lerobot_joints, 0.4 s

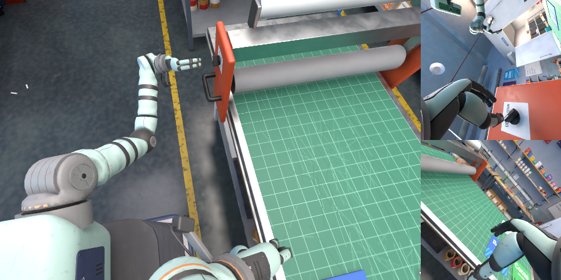R joints 134 42 -82 107 -119 102 -117, 404 37 1207, 0 0 -100, 100 0 0, 81, tips 13 -10 103, 18 89 104, 3 90 105. L joints 26 30 79 78 144 -116 -77, 402 599 1082, 100 0 0, 0 71 -70, 24, tips 13 -21 105, 18 -58 105, 4 -57 105. Torso joints 258. Camera 338 92 1606, 9 38 -92, 98 -19 1
{"right_j1.pos": 133.9, "right_j2.pos": 41.6, "right_j3.pos": -82.4, "right_j4.pos": 107.5, "right_j5.pos": -118.6, "right_j6.pos": 102.2, "right_j7.pos": -116.7, "right_grip.pos": 100, "right_thumb_x.pos": 12.6, "right_thumb_y.pos": -10.3, "right_thumb_z.pos": 103.3, "right_index_x.pos": 17.8, "right_index_y.pos": 89.0, "right_index_z.pos": 104.3, "right_middle_x.pos": 3.4, "right_middle_y.pos": 89.6, "right_middle_z.pos": 105.3, "left_j1.pos": 26.4, "left_j2.pos": 30.2, "left_j3.pos": 79.4, "left_j4.pos": 78.3, "left_j5.pos": 144.0, "left_j6.pos": -116.2, "left_j7.pos": -76.7, "left_grip.pos": 29, "left_thumb_x.pos": 12.7, "left_thumb_y.pos": -21.4, "left_thumb_z.pos": 104.6, "left_index_x.pos": 17.7, "left_index_y.pos": -57.6, "left_index_z.pos": 105.5, "left_middle_x.pos": 3.6, "left_middle_y.pos": -57.5, "left_middle_z.pos": 105.0, "t1.pos": 258.2}

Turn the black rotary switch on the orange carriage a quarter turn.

{"right_j1.pos": 133.9, "right_j2.pos": 41.5, "right_j3.pos": -82.4, "right_j4.pos": 107.4, "right_j5.pos": -118.6, "right_j6.pos": 102.2, "right_j7.pos": -116.8, "right_grip.pos": 100, "right_thumb_x.pos": 12.6, "right_thumb_y.pos": -10.3, "right_thumb_z.pos": 103.3, "right_index_x.pos": 17.8, "right_index_y.pos": 89.0, "right_index_z.pos": 104.3, "right_middle_x.pos": 3.4, "right_middle_y.pos": 89.6, "right_middle_z.pos": 105.3, "left_j1.pos": 26.8, "left_j2.pos": 30.3, "left_j3.pos": 79.2, "left_j4.pos": 77.8, "left_j5.pos": 143.5, "left_j6.pos": -116.0, "left_j7.pos": -76.9, "left_grip.pos": 29, "left_thumb_x.pos": 12.8, "left_thumb_y.pos": -21.4, "left_thumb_z.pos": 104.6, "left_index_x.pos": 17.7, "left_index_y.pos": -57.7, "left_index_z.pos": 105.7, "left_middle_x.pos": 3.6, "left_middle_y.pos": -57.5, "left_middle_z.pos": 105.0, "t1.pos": 258.1}
